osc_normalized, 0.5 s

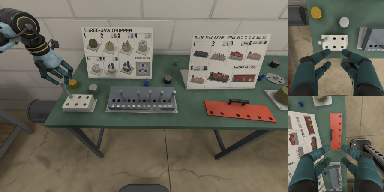R 459 -501 347, 9 -1 -100, -99 10 -9, 26, tips 19 -21 131, 19 21 131, -19 21 131, -19 -21 131. L 519 344 202, 6 -1 -100, -1 -100 1, 25, tips 19 21 131, 19 -20 131, -19 -20 131, -19 20 131. Base. Head 0 50. Camera 130 0 554, 64 0 -77, 0 -100 0

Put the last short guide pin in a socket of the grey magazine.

[0.001, 0.002, 0.001, 0.000, 0.000, 0.000, 0.53, 0.000, 0.000, 0.000, 0.000, 0.000, 0.000, 0.000, 0.000, 0.000, 0.000, 0.000, 0.000, 0.053, 0.208, -0.303, -0.005, 0.060, -0.002, 0.56, 0.000, 0.000, 0.000, 0.000, 0.000, 0.000, 0.000, 0.000, 0.000, 0.000, 0.000, 0.000, 0.000, 0.000, 0.000, 0.000, 0.000]
